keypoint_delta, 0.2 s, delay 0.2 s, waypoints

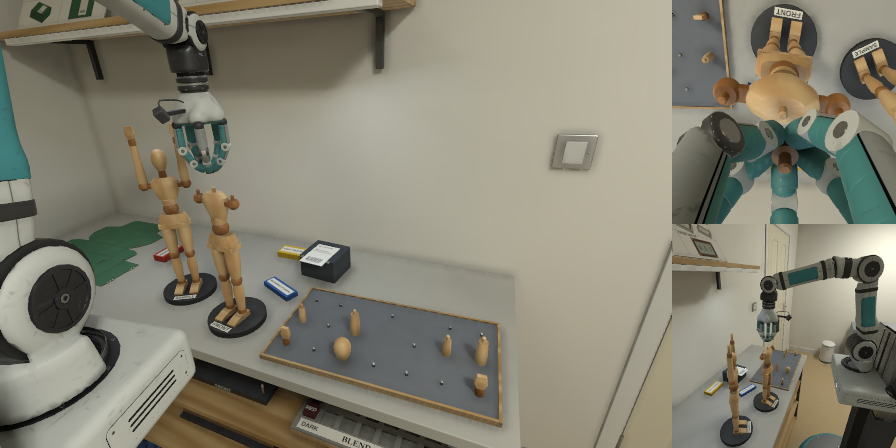R -283 188 758, 0 100 0, -27 0 96, 12, tips 0 -12 146, 13 -4 145, 8 12 147, -9 12 146, -13 -4 147. Camera 600, -2 41 91, 100 4 0

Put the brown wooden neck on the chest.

R502528498497500511503500489t500511493i487503492m488487490r509487491l514508491
